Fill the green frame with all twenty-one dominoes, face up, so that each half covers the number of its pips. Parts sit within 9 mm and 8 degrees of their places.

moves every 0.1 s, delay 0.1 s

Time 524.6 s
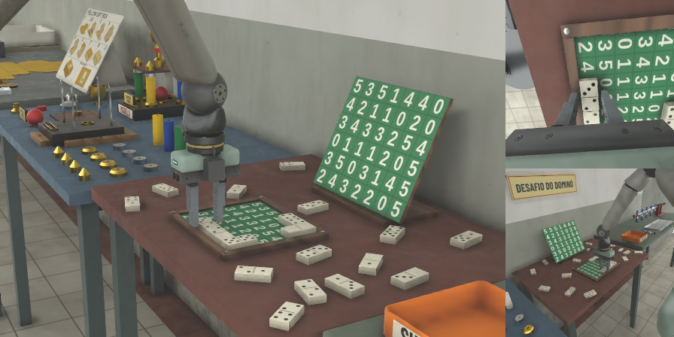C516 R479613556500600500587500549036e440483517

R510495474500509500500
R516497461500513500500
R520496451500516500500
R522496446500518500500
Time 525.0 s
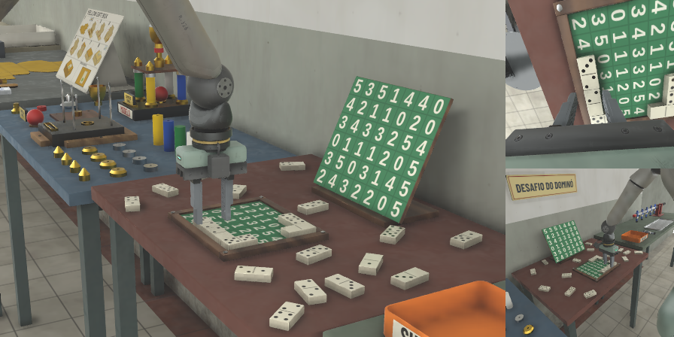C516 R483610546500600500593500537040e439481511

R521497446500518500500
R521498447500518500500
R522499446500518500500
R522501446500518500500
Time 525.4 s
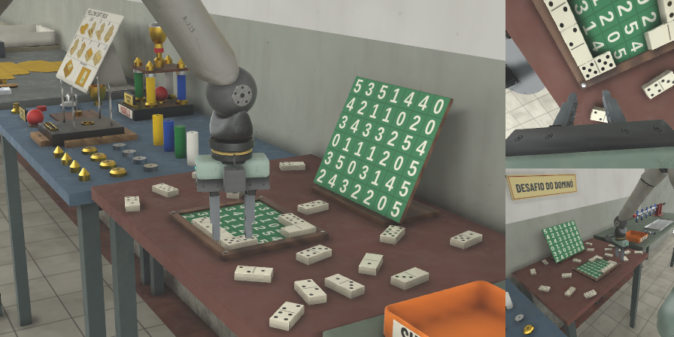C516 R493609522500600500599500510040e439480499

R522501446500518500500
R521502447500518500500
R521503447499518500500
R521504450499517500500
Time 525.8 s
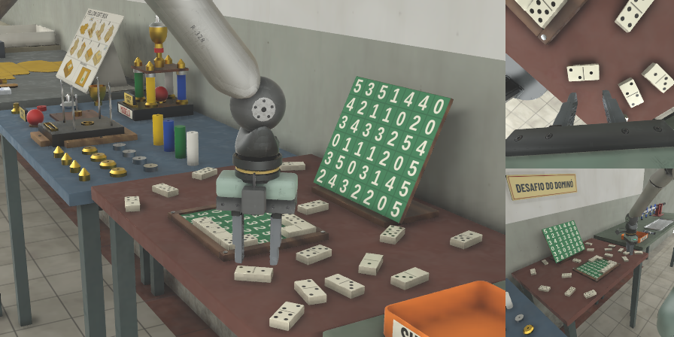C516 R502609498500600501598500483040e442484489

R519506455500516500500
R514507465500512499500
R510508476500508499500
R505505488500504500500
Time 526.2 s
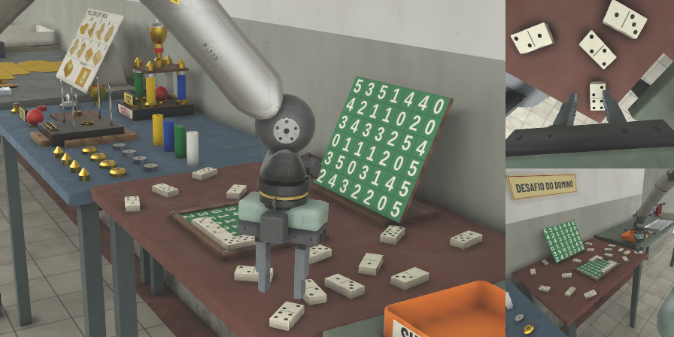C516 R510611479500600500592500460040e445490481

hold
hold
hold
hold
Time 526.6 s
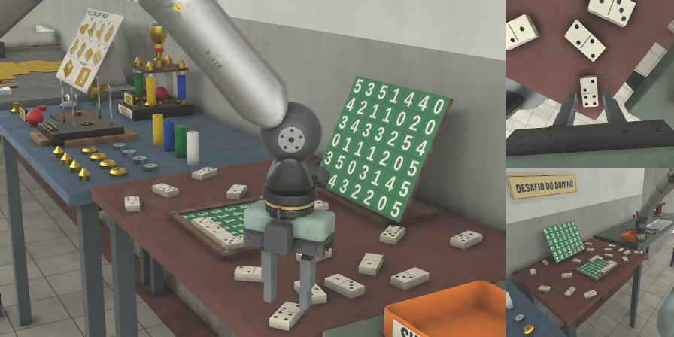C516 R511613476500600500590500457040e446492480

hold
R500508500
R500514500
R500511500
R500503500500500500460
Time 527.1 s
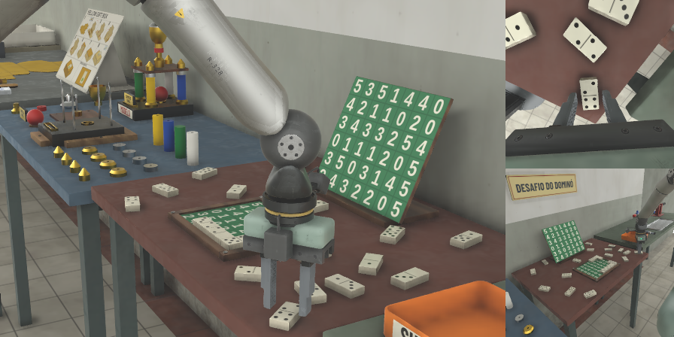C516 R511616476500600500590500457040e448493479

hold
hold
hold
R500498500
R500490500
